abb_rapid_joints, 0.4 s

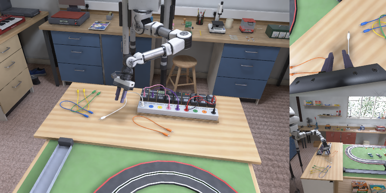R joints -58 91 99 115 110 59 -38, 774 -37 119, 42 -19 -89, -43 -90 -1, 28. Torso joints 671. Base. Camera 1778 253 890, -80 -12 -58, -16 99 2
MoveAbsJ [-58.0,91.4,99.2,115.4,109.6,58.8,-37.7], vmax, fine, tool0;
g_MoveTo 28.4;
Set_torso [671.1];
Set_base [0.0,0.0,0.0];

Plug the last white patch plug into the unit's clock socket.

MoveAbsJ [-57.3,78.5,106.0,111.9,125.6,38.4,-26.5], vmax, fine, tool0;
Set_base [0.1,0.2,0.0];
